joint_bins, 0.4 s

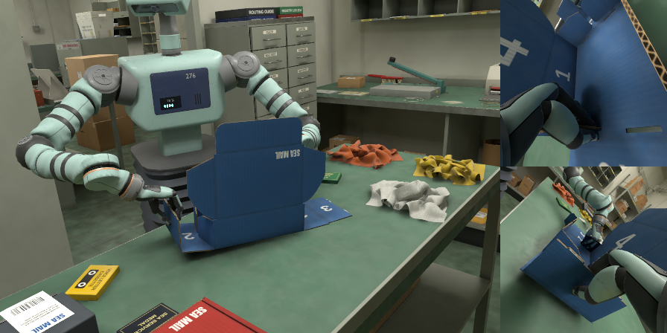R joints 45 52 -41 87 127 -72 -41, 488 -170 78, 3 23 -97, 11 97 23, 0, tips 13 32 104, 18 41 105, 6 43 105. L joints 37 34 -35 92 71 -70 0, 521 122 14, 14 5 -99, -55 84 -4, 0, tips 9 -17 104, 16 -25 97, 4 -33 102. Torso joints 299. Base. Camera 1414 -355 510, -87 37 -32, 42 91 -7

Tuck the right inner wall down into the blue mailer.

164 124 98 138 100 114 180 0 128 128 128 128 128 128 128 128 128 127 129 128 129 128 129 127 0 128 128 128 128 128 128 128 128 128 128 128 128 128
